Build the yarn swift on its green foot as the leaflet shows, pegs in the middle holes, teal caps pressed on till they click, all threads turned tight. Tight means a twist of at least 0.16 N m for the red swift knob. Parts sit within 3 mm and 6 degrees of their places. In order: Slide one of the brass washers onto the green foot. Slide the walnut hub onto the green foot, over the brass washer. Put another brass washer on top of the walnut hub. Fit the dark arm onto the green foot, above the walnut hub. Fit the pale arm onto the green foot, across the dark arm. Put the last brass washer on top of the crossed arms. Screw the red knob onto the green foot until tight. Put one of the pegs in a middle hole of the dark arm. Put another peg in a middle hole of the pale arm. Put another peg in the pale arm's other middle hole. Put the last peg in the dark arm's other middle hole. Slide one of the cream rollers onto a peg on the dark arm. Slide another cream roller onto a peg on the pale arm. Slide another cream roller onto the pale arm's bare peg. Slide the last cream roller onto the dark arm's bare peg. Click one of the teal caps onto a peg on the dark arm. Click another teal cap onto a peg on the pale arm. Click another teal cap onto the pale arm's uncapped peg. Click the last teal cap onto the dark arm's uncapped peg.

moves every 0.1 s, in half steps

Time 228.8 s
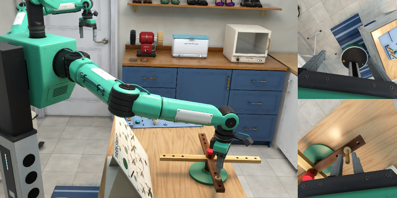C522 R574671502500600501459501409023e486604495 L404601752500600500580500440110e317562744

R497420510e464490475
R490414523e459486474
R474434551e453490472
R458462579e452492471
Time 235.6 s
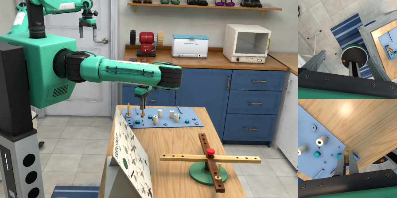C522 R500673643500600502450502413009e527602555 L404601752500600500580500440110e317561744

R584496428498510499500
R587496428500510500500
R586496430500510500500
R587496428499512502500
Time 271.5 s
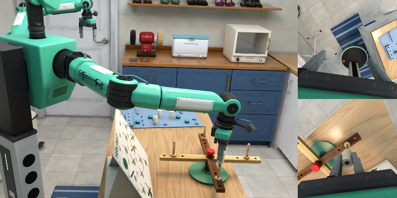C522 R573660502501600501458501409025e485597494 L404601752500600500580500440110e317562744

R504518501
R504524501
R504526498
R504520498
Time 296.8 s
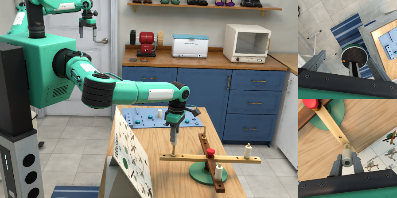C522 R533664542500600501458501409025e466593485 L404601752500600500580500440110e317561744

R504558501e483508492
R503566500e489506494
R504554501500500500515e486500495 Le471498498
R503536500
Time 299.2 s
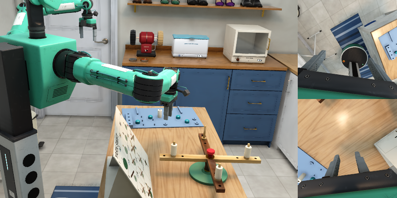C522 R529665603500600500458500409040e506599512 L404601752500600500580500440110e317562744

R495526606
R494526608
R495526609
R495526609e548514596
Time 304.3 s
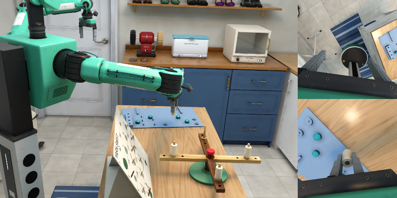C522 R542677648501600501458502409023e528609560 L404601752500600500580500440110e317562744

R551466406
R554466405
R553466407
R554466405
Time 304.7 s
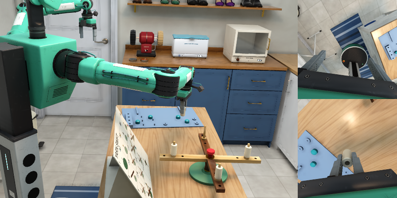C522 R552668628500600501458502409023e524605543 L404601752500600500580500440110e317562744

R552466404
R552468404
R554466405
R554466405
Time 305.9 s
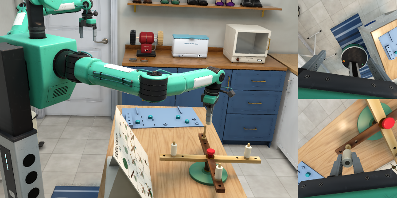C522 R576657581501600501458501409023e511600518 L404601752500600500580500440110e317562744

hold
hold
R494510505
R486514509
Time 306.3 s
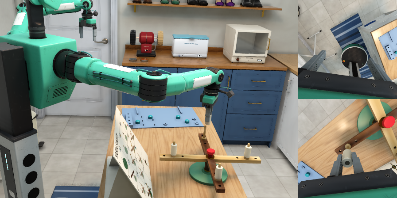C522 R574658582501600501458501409023e510600518 L404601752500600500580500440110e317562744

R488514506
R495514504
R500516503
R504518501
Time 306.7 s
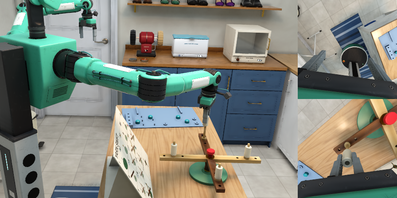C522 R573660582501600501458501409023e510600517 L404601752500600500580500440110e317562744

R504524501
R504526501
R503520500
R503510500
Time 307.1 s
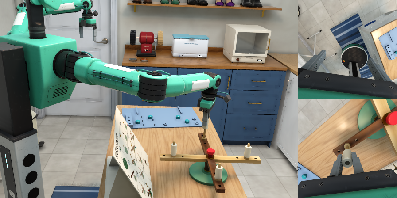C522 R573664582501600501458501409023e510600518 L404601752500600500580500440110e317562744

hold
hold
R504532501
R504558501
R504566501
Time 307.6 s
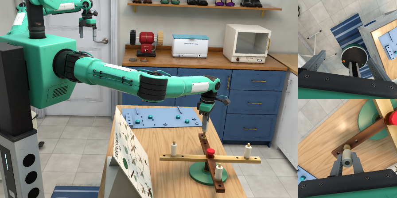C522 R573669582501600501458501409023e511600518 L404601752500600500580500440110e317562744

R504556501500500500517
R502536501
hold
hold
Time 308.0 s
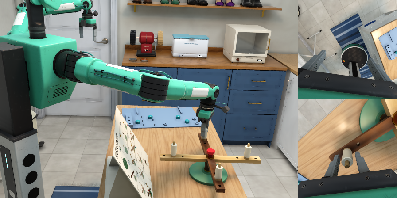C522 R572676582501600501458501409040e511601519 L404601752500600500580500440110e317562744

hold
hold
hold
R504476501
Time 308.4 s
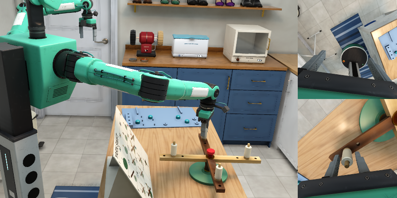C522 R572676582501600501458501409040e511601519 L404601752500600500580500440110e317562744

R506446505
R512424521
R517426543500500503503
R524462574
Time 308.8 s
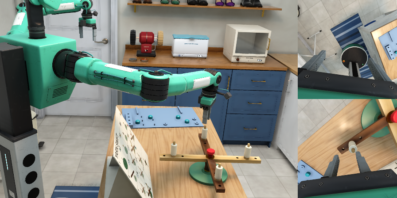C522 R574660588500600502458501409043e512601521 L404601752500600500580500440110e317562744

R529504597e538506559
R521530608e539504567
R508536609e533502563
R495538606
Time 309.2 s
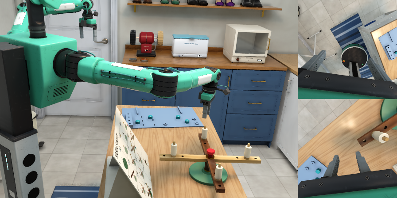C522 R577665611499600501458501409043e521603537 L404601752500600500580500440110e317562744

R488534609
R482536610
R482538607
R478540606
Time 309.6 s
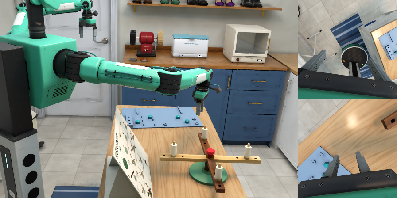C522 R573671634499600501458501409043e527607554 L404601752500600500580500440110e317562744

R478538606
R475536606
R475538606
R476538602
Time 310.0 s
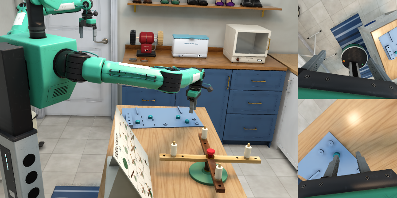C522 R567678656499600501458501409043e529611572 L404601752500600500580500440110e317562744

R478538596
R486538572e498500559
R492538547e498500539
R500524520
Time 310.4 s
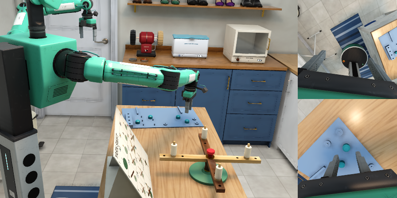C522 R564685670499600501458500409043e529614586 L404601752500600500580500440110e317562744

hold
R504504501
hold
hold
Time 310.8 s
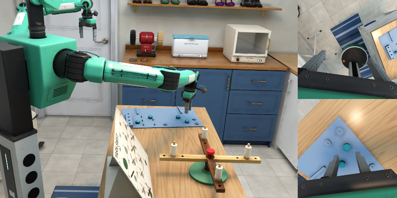C522 R564685670500600501458501409043e528615587 L404601752500600500580500440110e317562744

hold
R503528502
R505552504
R506566502498500499500
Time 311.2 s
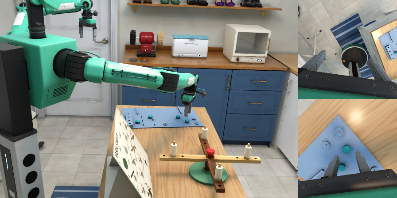C522 R564692670500600501458501409043e528617588 L404601752500600500580500440110e317562744

R506566502
R503558502
R503546502
R504528501
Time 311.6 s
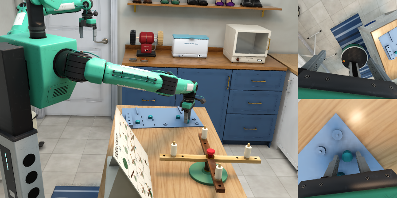C522 R564702670500600501458501409043e527622591 L404601752500600500580500440110e317562744

hold
hold
R503504502500500500460
R503504502500500500460
R504504501502500501460
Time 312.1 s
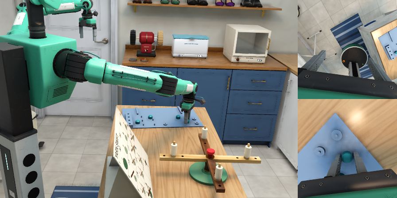C522 R564703670500600501458501409027e526623591 L404601752500600500580500440110e317562744

R504506501502500501473
hold
hold
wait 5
R505506504
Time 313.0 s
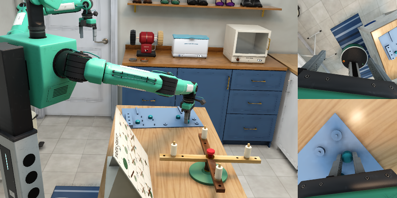C522 R564703670500600501458501409027e526623591 L404601752500600500580500440110e317562744

hold
hold
hold
R503478502
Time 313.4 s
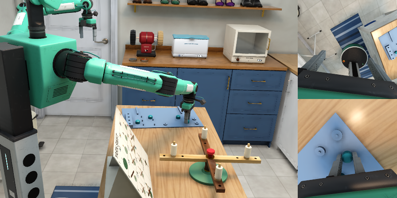C522 R564703670500600501458501409027e526623591 L404601752500600500580500440110e317562744

R505446504
R506414502
R506400499
R504390501
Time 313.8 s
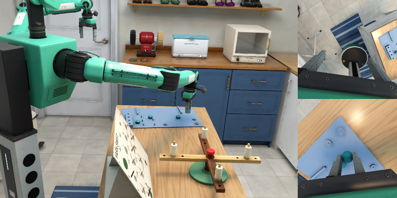C522 R564683670500600502458502409027e528616587 L404601752500600500580500440110e317562744

R505394494
R507408470
R510424440
R512452411499500502500
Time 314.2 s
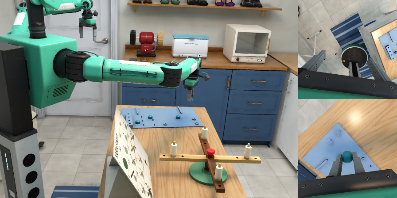C522 R564663661501600502458502409027e530607578 L404601752500600500580500440110e317562744

R514478395
R515494388e491474396
R513500390e484478395
R513502390
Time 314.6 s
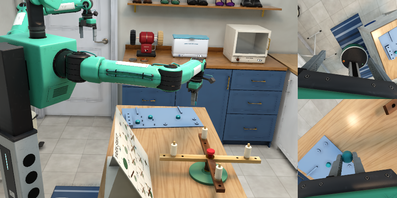C522 R566661637501600501458501409027e528604557 L404601752500600500580500440110e317562744

R515502388
R515502388
R515502388
R515502388
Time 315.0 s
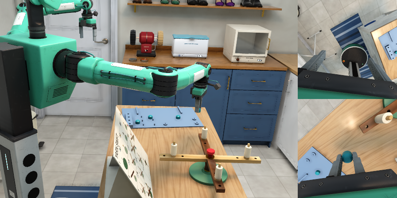C522 R568661613501600501458501409027e522603538 L404601752500600500580500440110e317562744

R515502388
R513502390
R513502387
R515502388
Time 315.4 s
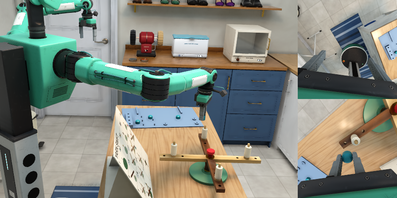C522 R570660589500600501458501409027e513601521 L404601752500600500580500440110e317562744

R515502388
R516502386
R515502388
R515502388e443496439 Le477502497
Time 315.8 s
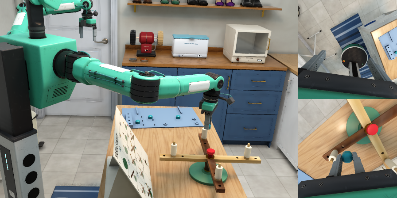C522 R572660564500600501458501409027e503598510 L404601752500600500580500440110e317562744

R515502388
R515502388
R513502387
R515502388
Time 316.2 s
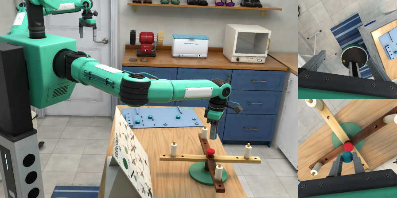C522 R574659540500600501458501409027e495597502 L404601752500600500580500440110e317562744

R514502385e450496460
R515502388e458500466
R515502388e459500469
R513504390e465496473
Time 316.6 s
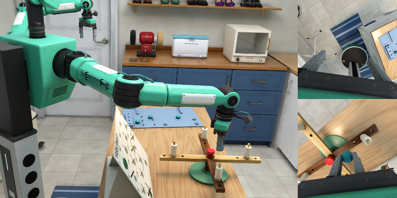C522 R576659516500600502458502409027e490598497 L404601752500600500580500440110e317562744

R513508397e470498477
R512514421
R509522449
R505520476
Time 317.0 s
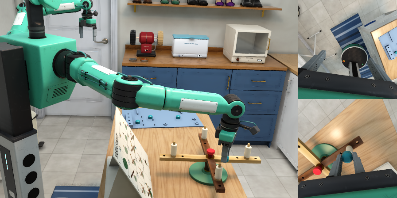C522 R577661501501600501458501409027e489598497 L404601752500600500580500440110e317562744

R505512494499500502500
R504506501
hold
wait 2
R506506499
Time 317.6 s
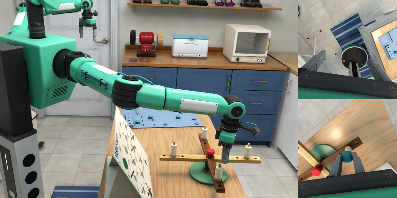C522 R577662501500600501458501409027e489598497 L404601752500600500580500440110e317562744

R505506496
hold
hold
hold
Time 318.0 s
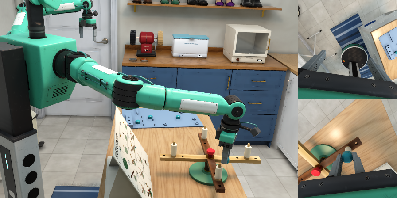C522 R577662500500600501458501409027e489598497 L404601752500600500580500440110e317562744

R492510507
R482514511
R483516510
R489516504
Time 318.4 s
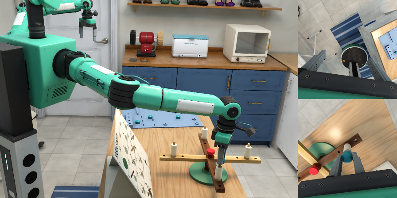C522 R573663502500600500458500409027e486597495 L404601752500600500580500440110e317562744

R500518503
R504520501
R506524499
R503530500
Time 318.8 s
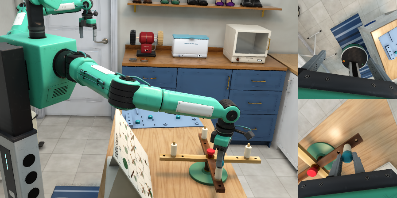C522 R573667502500600501458500409027e486598495 L404601752500600500580500440110e317562744

R503532500e475506483
R504532501
R506532499
R504534501
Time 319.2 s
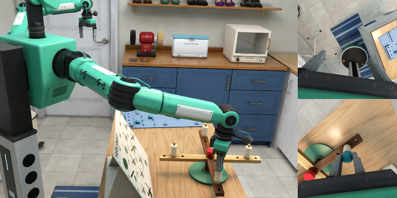C522 R573671502500600501458501409027e487599495 L404601752500600500580500440110e317562744

R504530501
hold
R506522499502500501500
hold
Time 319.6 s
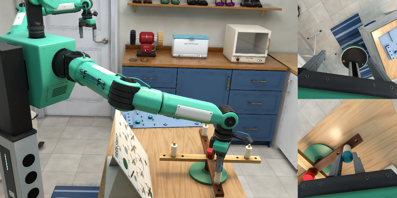C522 R573672502501600501458501409027e487600495 L404601752500600500580500440110e318562744

hold
R504508501
R504496501
R506490499
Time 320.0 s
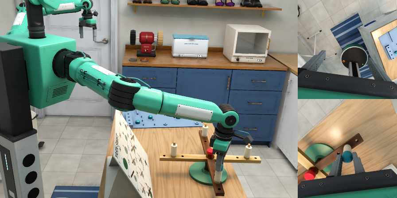C522 R573670502500600501458501409027e487599495 L404601752500600500580500440110e318562744

R504486498500500500515
R503492500
R502498501
hold
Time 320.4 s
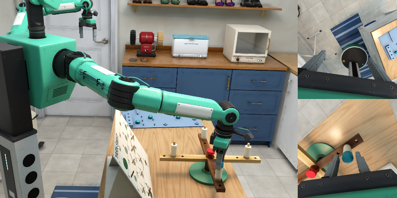C522 R573668502501600501458501409042e486598495 L404601752500600500580500440110e317562744

hold
hold
hold
R504478501
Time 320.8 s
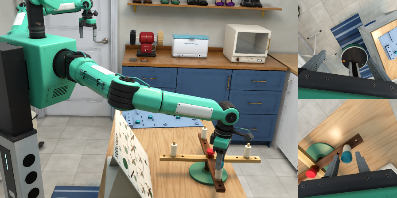C522 R573668502501600501458501409042e486598495 L404601752500600500580500440110e317562744

R503446502e470490480
R503422510e472484481
R501414526e475482483
R497440560e480484487
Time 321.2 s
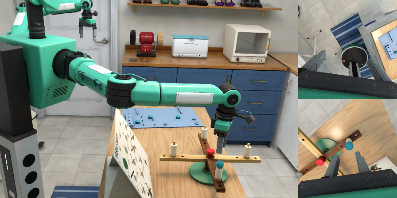C522 R573650506501600501458502409042e484596494 L404601752500600500580500440110e317562744

R496472592e484492491
R492502610e494498495
R490520613
R489528610
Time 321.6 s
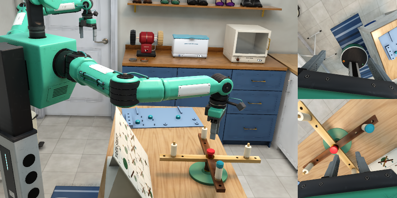C522 R570650529501600501458501409042e487596495 L404601752500600500580500440110e317562744

R491530608
R489530610
R490528613e518506513
R489528610e521512516
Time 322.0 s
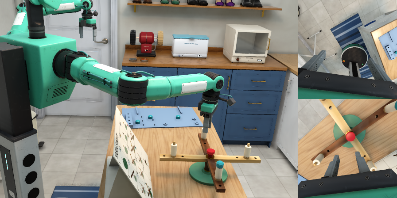C522 R567655553501600501458501409042e493596500 L404601752500600500580500440110e317562744

R489528610
R489528610
R489528610
R491528611
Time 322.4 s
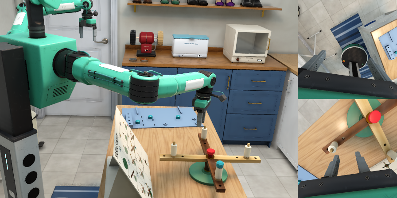C522 R565660576500600501458501409042e502598509 L404601752500600500580500440110e317562744

R491528611
R489528610
R488528612
R488528612
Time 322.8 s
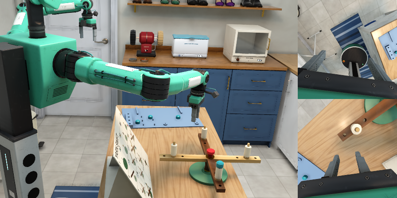C522 R562665600500600501458501409042e513600521 L404601752500600500580500440110e317562744

R489528610
R489526610
R491526611
R490528613
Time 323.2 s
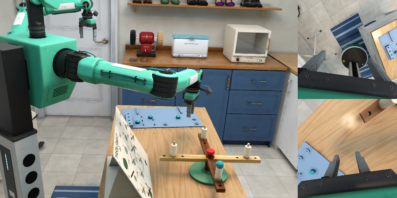C522 R559670623500600501458501409042e522604538 L404601752500600500580500440110e317562744

R488530612e530506583
R489528610e524506581
R491526611
R489528610
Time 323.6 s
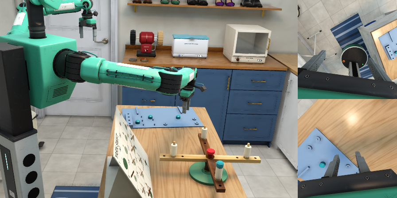C522 R556675647500600501458501409042e528608558 L404601752500600500580500440110e317562744

R488528609
R488528612
R489528610
R489528610
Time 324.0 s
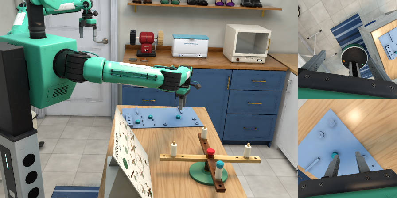C522 R554680670500600501458501409042e529613580 L404601752500600500580500440110e317562744

R490530603
R493532575
R498532546
R503522520
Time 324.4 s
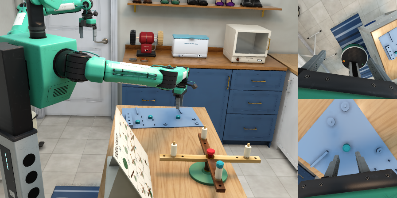C522 R552685684500600501458501409042e527617596 L404601752500600500580500440110e317562744

hold
hold
hold
hold
